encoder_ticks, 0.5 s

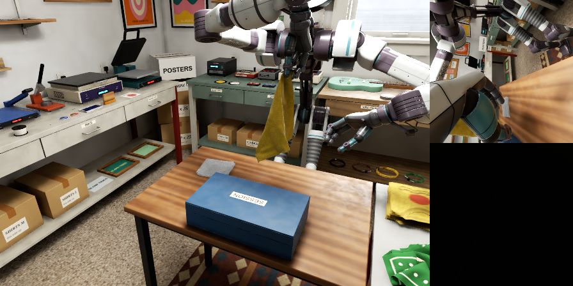R joints 126 17 -80 88 113 -103 -80, 657 56 1253, 41 -19 -89, -82 35 -46, 0, tips 15 50 153, 26 63 155, 6 66 155. L joints 63 67 -41 108 126 -71 -129, 608 243 1001, 46 -56 -69, 76 65 -3, 50, tips 21 -23 153, 30 -93 155, 6 -93 154. Torso joints 475. Base. Camera 1655 294 1456, -80 -42 -42, -45 89 -2
3487,2246,1136,3054,3329,873,1133,0,15,50,153,26,63,155,6,66,155,2760,2805,1579,3281,3482,1237,583,50,21,-23,153,30,-93,155,6,-93,154,475,0,0,2048

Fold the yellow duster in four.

3525,2265,1103,3109,3317,897,998,0,24,77,144,29,46,149,6,55,150,2756,2783,1586,3245,3526,1181,449,50,21,-22,153,30,-94,155,6,-93,154,474,0,0,2048
